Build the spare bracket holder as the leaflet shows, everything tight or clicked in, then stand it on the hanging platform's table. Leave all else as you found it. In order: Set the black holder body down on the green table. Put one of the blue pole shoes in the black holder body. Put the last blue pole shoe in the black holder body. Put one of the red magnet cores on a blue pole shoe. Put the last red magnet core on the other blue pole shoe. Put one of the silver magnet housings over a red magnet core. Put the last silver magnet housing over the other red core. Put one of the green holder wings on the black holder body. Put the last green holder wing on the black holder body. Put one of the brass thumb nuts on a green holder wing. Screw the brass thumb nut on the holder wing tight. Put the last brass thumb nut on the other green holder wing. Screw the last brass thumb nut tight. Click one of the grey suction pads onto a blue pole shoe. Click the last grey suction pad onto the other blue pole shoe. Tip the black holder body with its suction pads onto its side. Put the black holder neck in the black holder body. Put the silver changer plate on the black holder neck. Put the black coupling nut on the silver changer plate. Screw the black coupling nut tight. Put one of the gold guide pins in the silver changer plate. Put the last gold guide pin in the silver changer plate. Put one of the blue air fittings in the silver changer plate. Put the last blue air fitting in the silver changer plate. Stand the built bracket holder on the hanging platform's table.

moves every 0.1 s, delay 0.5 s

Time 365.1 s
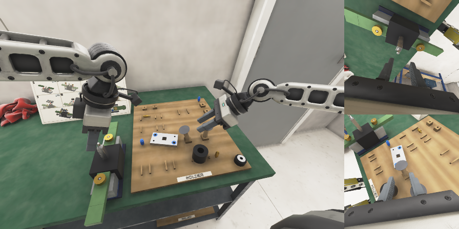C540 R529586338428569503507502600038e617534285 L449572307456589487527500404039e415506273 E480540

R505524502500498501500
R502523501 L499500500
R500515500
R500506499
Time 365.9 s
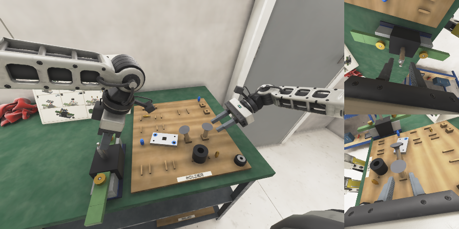C540 R542598345420557482480502598038e612538293 L451577310454588490521500402039e419508276 E480540

hold
L500501500
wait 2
R494504497e499498502 L497507499500501500500
R487509495e497500504 L494515497
R483512495e496503505 L491520497
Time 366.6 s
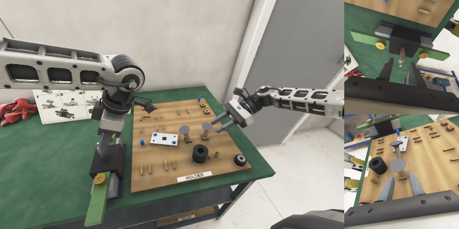C540 R542598345420558483480502598038e612538293 L451577310454588490521500402039e419508276 E480540

R484513496e495504506 L490521498
R485511496e495504506 L489521498
R487509497e496501505 L489520498
R493505499e497500504 L491518498
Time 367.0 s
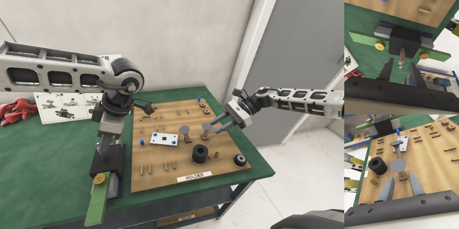C540 R539600344420558483480501598038e611538294 L450581309454588490520500402039e418510276 E480540

Re499501501 L493514499
L496507499
hold
L500500500
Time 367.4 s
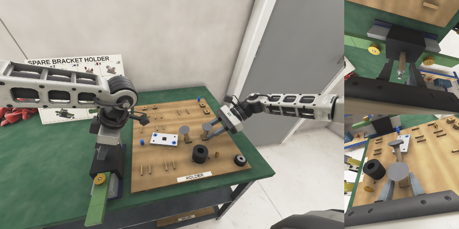C540 R532605342420558482480502598038e609539297 L445591308454588490520500402039e415514276 E480540

hold
R500500500500500500462 L500500500500500500460
hold
hold
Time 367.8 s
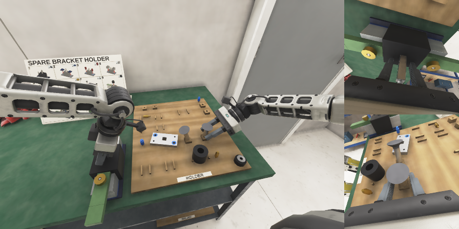C540 R532605342420558483480502598038e609540297 L443594308454588490520500402039e414516276 E480540

hold
R500499500 L499500500500500499500
R500492500 L494497499502500492500
R500483500 L487495497504500483500
R499474499 L482495496505500477500
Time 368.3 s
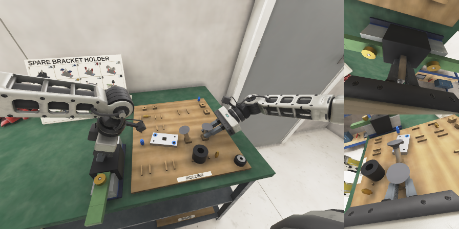C540 R532605342420558483480502598016e609540297 L443594308454588490520500402016e414516276 E480540

R498467498500499499500 L482496496505500476500
R494464493501493497500 L482498496505500477500
R487466485502486494500 L482500496505500477500
R477483474505475489500 L482502497505500477500
R469501466508465484500e471493534 L483503497505500477500
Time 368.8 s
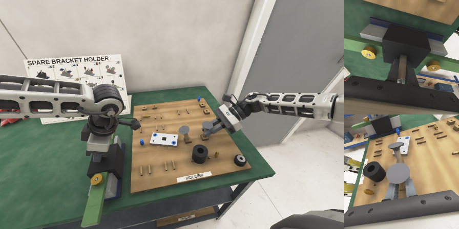C540 R532600342420558483480502598016e611538295 L439593307469595493520500402016e400516266 E480540

R465510464511460483500e462491540 L484505497504500477500
R465511465513459485500e456491538 L485506497504500477500
R466511466516459488500e452491534 L486508497504500478500
R465510468518459491500e448489530 L487508497504500478500
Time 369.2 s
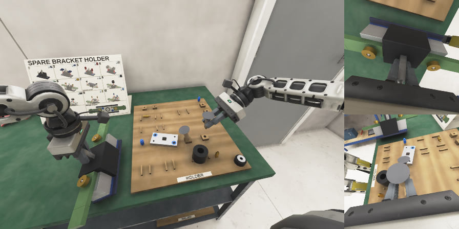C540 R528586337428564473465501594016e609535298 L432593305504600501520500402016e383523248 E480540

R464509469519460493500e446488525 L488509497504500479500
R463509470520460496500 L490509498504500481500e498515488
R462509471520460500500 L492507498503500485500e500512496
R460508471520460503500 L495505499502500488500e501510498
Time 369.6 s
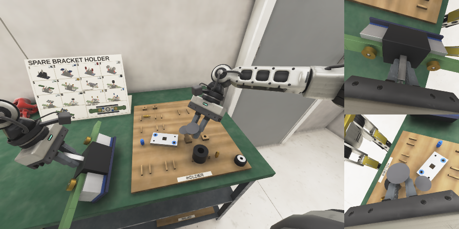C540 R511590320475586456413501550016e590531314 L424597304543590509520500402016e376532232 E480540

R458508471519460506500 L496505499502500490500e501510499
R456507471518460509500 L496505499502500490500e501509501
R455507470516460512500 L497507499502500490500
R454506469514459515500 L497508499502500490500
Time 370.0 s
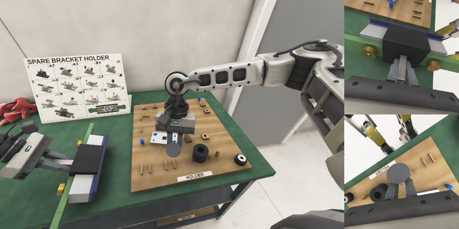C540 R497594308502597475400501498016e564525323 L419601303566573514520500402016e375540226 E480540

R453506468512459517500 L497509499502500490500
R453506466510460519500 L498508499501500492500
R453506464506460520500 L499505499500500497500
R454506464503460520500
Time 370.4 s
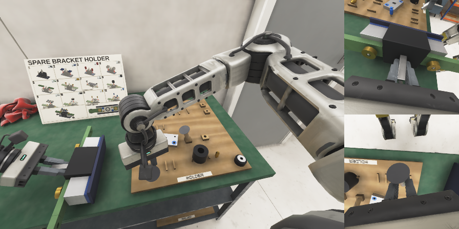C540 R478597295498600504420501440016e539523323 L417604302578560516520500402016e376545227 E480540

R460509469501465518500
R469511475499473515500
R483516486499485508500
R494519497499495503500 L500502500500500501500
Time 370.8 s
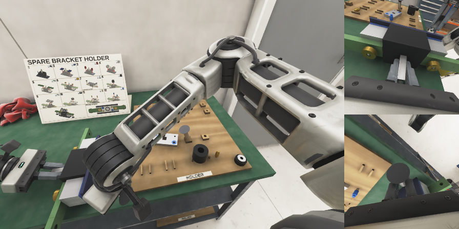C540 R457600280466594510471500404016e526527320 L416608302587546518520500402016e377550228 E480540

R499513501
hold
hold
hold
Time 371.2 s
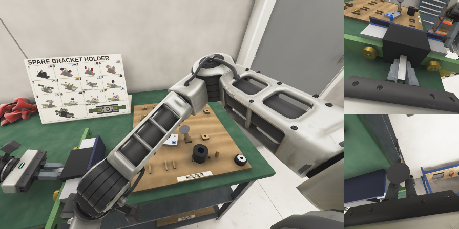C540 R441606267444582489520501402016e521535318 L416608302587546518520500402016e377550228 E480540

hold
hold
R495497503
R490495504
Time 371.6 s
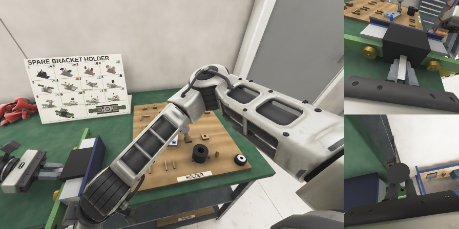C540 R441609267443582488521500402016e522538318 L416608302587546518520500402016e377550228 E480540

R489495503
R490497501
hold
hold
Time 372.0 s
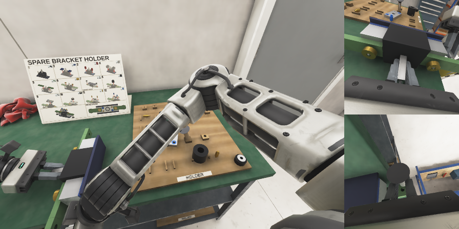C540 R440608267444582488520500402016e521537318 L415608302587546518520500402016e377550228 E480540

hold
hold
hold
R499500500
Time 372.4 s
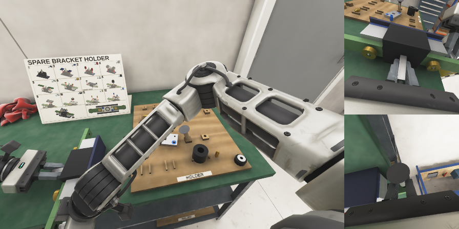C540 R436607268444582488520500402016e519536317 L416608302587546518520500402016e377550228 E480540

R497500500
R496500499
R495500499
R495500499
R495500499
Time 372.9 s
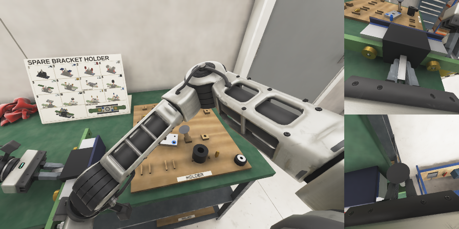C540 R436607268444582488520500402016e519536317 L415608302587546518520500402016e377550228 E480540

R495500500
R495500500
R495500499
R493500499500500500500
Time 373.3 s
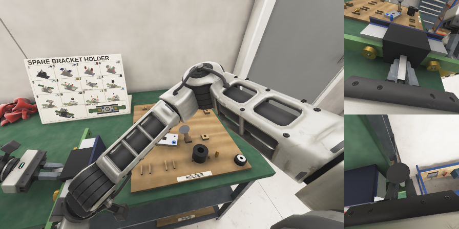C540 R434607267444582488520500402016e517536316 L415608302587546518520500402016e377550228 E480540

R492500499
R500500500500500500500 L499500500500500500500
R501500501
R501500501500499500500
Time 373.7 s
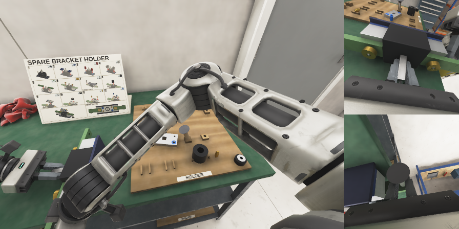C540 R433607267444582488520500402016e516536315 L415608302587547518520500402016e377550228 E480540

hold
hold
hold
R500500501500499500515
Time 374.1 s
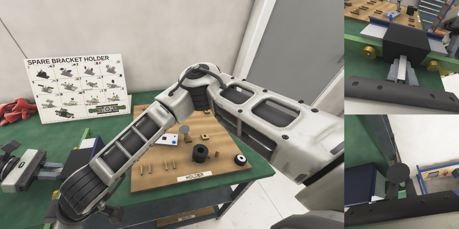C540 R432607267444582489519500402016e516536315 L415608302587547517519500402016e377550229 E480540

R500500501500499500509
R501500501
R506493501
R512483502
R516471505500502499500
R519462508501505497500
